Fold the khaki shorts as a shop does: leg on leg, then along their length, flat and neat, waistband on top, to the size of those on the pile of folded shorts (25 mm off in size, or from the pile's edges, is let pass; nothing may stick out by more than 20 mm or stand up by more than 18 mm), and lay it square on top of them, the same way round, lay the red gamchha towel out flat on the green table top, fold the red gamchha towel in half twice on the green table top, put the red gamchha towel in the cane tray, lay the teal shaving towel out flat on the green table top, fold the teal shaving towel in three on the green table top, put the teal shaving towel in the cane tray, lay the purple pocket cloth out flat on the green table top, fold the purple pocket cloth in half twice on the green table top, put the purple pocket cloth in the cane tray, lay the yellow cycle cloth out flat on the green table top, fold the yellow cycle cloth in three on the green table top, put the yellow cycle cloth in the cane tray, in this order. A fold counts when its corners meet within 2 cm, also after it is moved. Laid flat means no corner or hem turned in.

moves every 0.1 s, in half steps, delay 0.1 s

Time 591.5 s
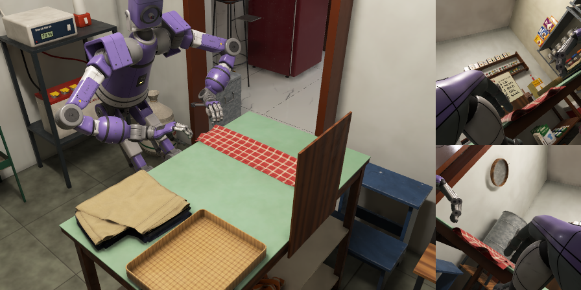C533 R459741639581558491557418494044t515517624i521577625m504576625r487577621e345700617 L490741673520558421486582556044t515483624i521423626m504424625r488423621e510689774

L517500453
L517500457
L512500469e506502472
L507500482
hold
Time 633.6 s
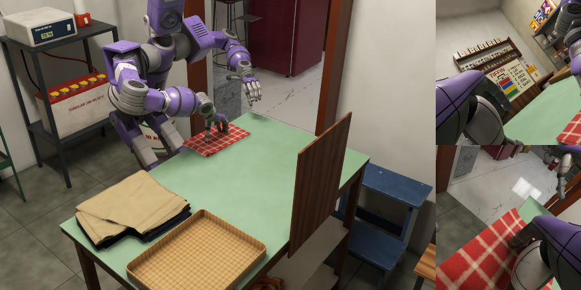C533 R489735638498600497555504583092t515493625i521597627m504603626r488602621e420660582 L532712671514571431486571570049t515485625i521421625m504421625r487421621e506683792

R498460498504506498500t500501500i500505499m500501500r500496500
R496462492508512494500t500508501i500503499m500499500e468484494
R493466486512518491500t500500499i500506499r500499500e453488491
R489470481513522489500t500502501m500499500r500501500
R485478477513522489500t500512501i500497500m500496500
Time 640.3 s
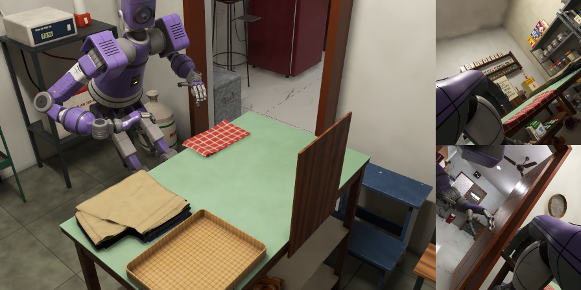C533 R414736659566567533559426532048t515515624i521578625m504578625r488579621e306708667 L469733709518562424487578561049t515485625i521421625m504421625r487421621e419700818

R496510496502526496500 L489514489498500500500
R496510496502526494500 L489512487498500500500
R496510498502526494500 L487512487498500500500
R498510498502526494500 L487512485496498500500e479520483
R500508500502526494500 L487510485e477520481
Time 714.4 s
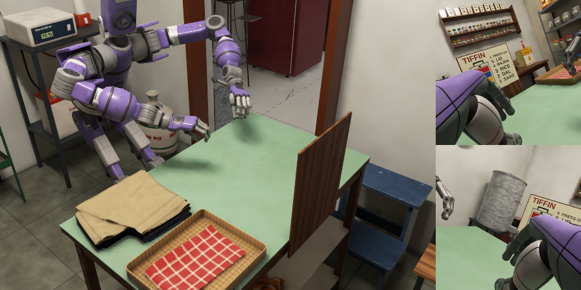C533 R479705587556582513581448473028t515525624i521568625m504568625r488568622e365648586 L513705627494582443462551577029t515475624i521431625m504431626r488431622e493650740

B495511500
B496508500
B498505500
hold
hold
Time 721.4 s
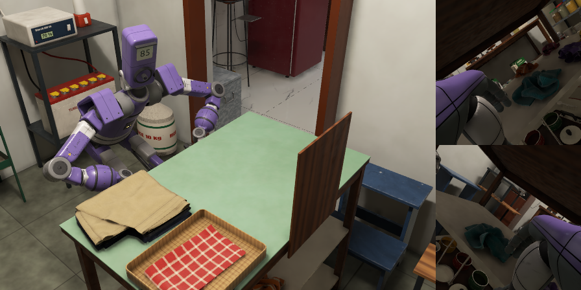C533 R435811607548586484582449474051t515516624i521580625m504582625r488580622e331747592 L485812662522586454463551577065t515493624i521413625m504413626r488413622e488751768

R528518460495504484500t501517498i500490499m500493499 L520530441486492493500
R528518460495504484500t500502500i500498500m500499500 L521530443486492493500
R530518460495504484500t500495500i500501500m500499500 L518532441486492493500
R530518460497504488500 L521532443488492493500
R530518460497502490500 L521532443490494495500
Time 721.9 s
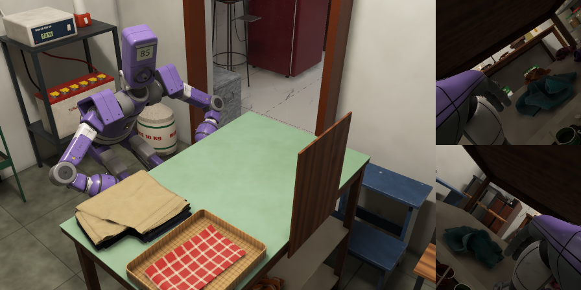C533 R443815596559578480574438474048t515516624i521578625m504579625r488580622e335754593 L491819647531578445461563568065t515493624i521413625m504413626r488413622e485765755

R530518460497500490500i500501500 L521534443492494494500
R530518462495500490500 L519536445492494494500e486538441
R530520460495500490500 L519538445492492494500
R528520462498500492500 L521536447494492494500
R524516468498500494500 L517532455494494496500
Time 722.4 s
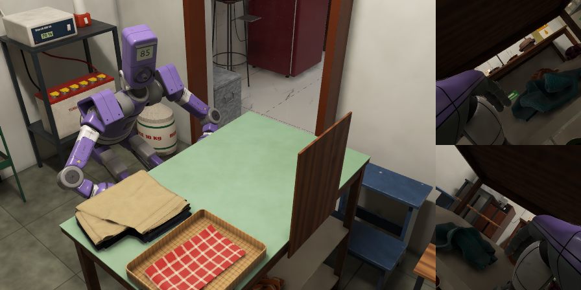C533 R451820586565573477569431476050t515514624i521579625m504579625r488580622e342760594 L496828632538572442461569560065t515493624i521413625m504413626r488413622e481775740

R517510477498500496500 L512522469496496496500
R509506487 L507512486498498498500
L504504496
L504502498
Lt500495500
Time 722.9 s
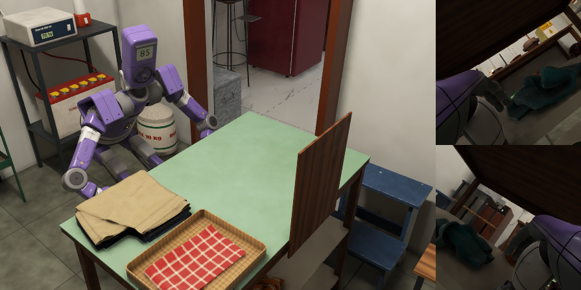C533 R453821583566571477567430477050t515514624i521579625m504579625r488580622e344762595 L498832628539571441460571559070t515498624i521413625m504413626r488413622e479778735

R500502502500502498500 Lt500498501i500496500m500496500r500496500
R498502508 L502502502500500500500t499504501i500491500m500490500r500490500
R495502518500504496500 L500506504t499508501i500486500m500485500r500488500
R492502529498508494500 L498514506502498502500t499513498i500490500m500486499r500486500
R492506539496510492500e501518512 L496520506504498504500t500509498r500491500
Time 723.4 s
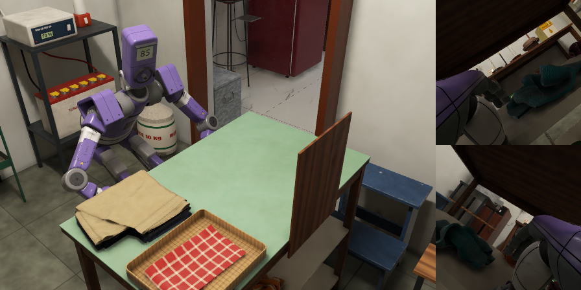C533 R452821586567569474565428475050t515514624i521579625m504579625r488580622e343763596 L498833628539571442460570559092t515506625i521399626m504399626r488400622e478778735

R495508542496510492500 L498518506506498504500i500497499
R497508542498510492500 L498516504m500499500
R498508540498510492500 L500512502504498502500
R500510540496510492500 L502510498504498504500
R503512542496510492500 L506506496504498504500
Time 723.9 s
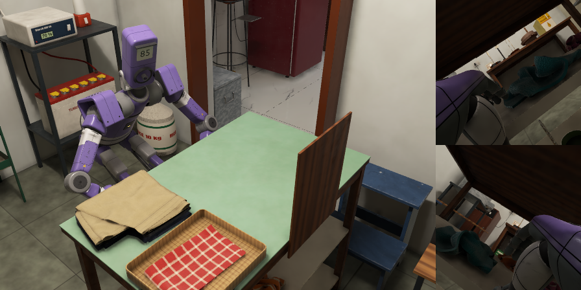C533 R452823596569563466557423472050t515514624i521579625m504579625r488580622e345770601 L498837629538575446457567561096t515511623i521396625m504395625r488395622e478779734

R504512540496510492500 L508504494504498502500
R506512540495510490500 L509504489504498502500
R506514540496508492500 L513504487504498504500
R508516540496508492500 L515502485
R510516539496508492500 L517502485502498502500
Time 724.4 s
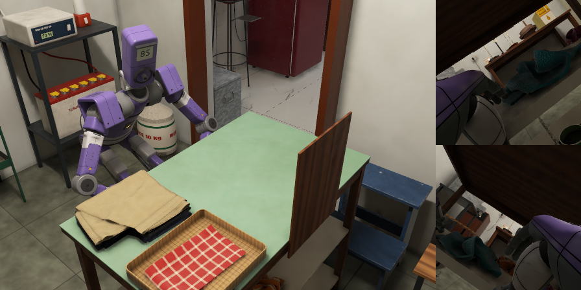C533 R453826606571557457548418471050t515514624i521579625m504579625r488580622e349779609 L501838626537577448454564562096t515511623i521396625m504395625r488395622e478779731

R510514531496508494500 L515502487502498502500
R507510524498506496500 L511500489502498502500
L506500494
hold
R502500500
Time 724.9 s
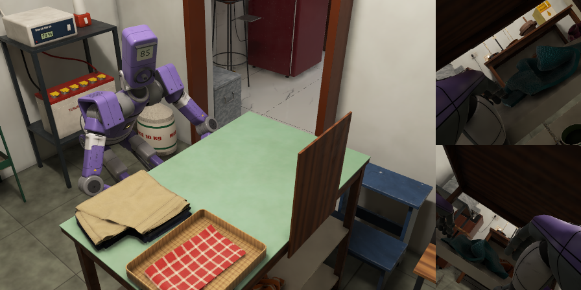C533 R455828611570554453545416470050t515514624i521579625m504579625r488580622e352784615 L503838624537578450453562563096t515511623i521396625m504395625r488395622e478779729

hold
hold
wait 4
L500504500
L500508500
L498512498e499500490
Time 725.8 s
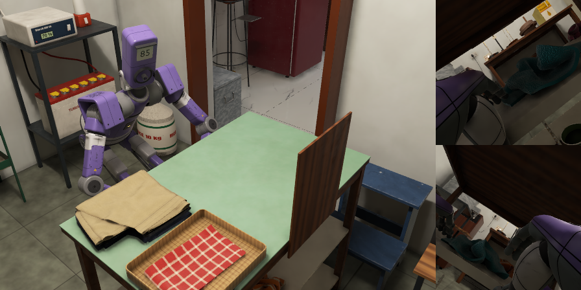C533 R455828611570554454545416470050t515514624i521579625m504579625r488580622e352784615 L503839624537578450453562563096t515511623i521396625m504395625r488395622e478779729

L498514498
L500512498
L500510500
hold
L500504500
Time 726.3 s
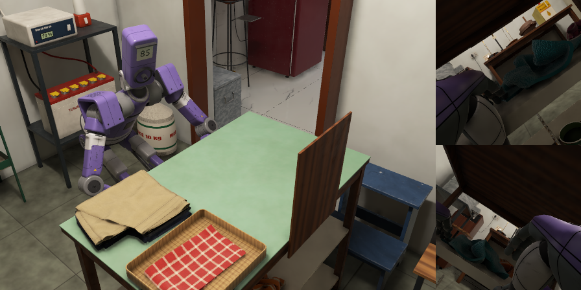C533 R455828611570554454545416470050t515514624i521579625m504579625r488580622e352784615 L503841624537578450453563562096t515511623i521393624m504395625r488395622e477779727

Li499503501
Li499504501
hold
L496502504i500505501
L491502511i500505502
L485504519i500506502
L479504523i500507502
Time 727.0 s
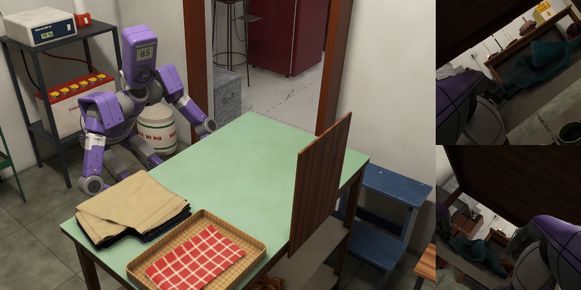C533 R455828611571554454545416470050t515514624i521579625m504579625r488580622e352784615 L501841626537578450453563562096t515511623i521393624m504395625r488395622e477780729

L477502525i500509502
L478504527i500509502
L478504527i500510502
L476504528i500511503
L476504528i500513503
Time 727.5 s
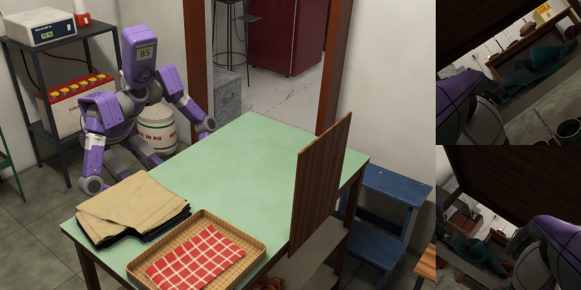C533 R455828611571554454545416470050t515514624i521579625m504579625r488580622e352784615 L496841632537578449453563562096t515511623i521396624m504395625r488395622e476780735

L475506526i500514503
L477506525
L476508528i500513503e501496518
R500500500 L479508523504500502500
L485508517
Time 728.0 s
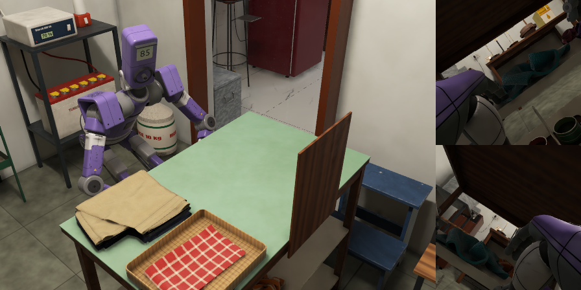C533 R455828611571554454545416470050t515514624i521579625m504579625r488580622e352784615 L490841638538578449453563562096t515511623i521398625m504395625r488395622e476780740

L491508511
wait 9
R500500500 Li499513502
hold
hold
Li499512503
hold
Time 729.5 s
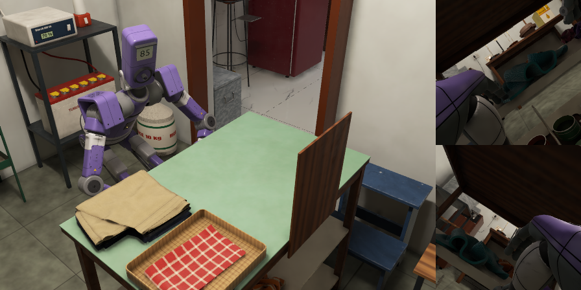C533 R455828611571554454545416470050t515514624i521579625m504579625r488580622e352784615 L489841639538578450453563562096t515511623i521398625m504395625r488395622e476780741

hold
hold
L502502502i500512502
L504498500
L508496496
L510498493i500509502
